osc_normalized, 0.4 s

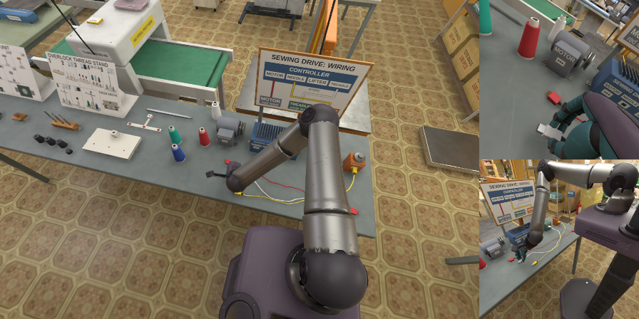R 414 318 56, -1 18 -98, 99 10 0, 12, tips 15 32 124, 24 59 126, 7 60 125, -10 41 58, -21 40 53. Base. Camera 8 171 950, 49 12 -86, 23 -97 0

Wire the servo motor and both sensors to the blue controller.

[0.126, -0.411, 0.032, -0.009, -0.003, -0.655, 1.00, 0.000, 0.000, 0.000, 0.000, 0.000, 0.000, 0.000, 0.000, 0.000, 0.001, 0.006, -0.008, -0.003, 0.007, -0.007, 0.000, 0.000, 0.000]
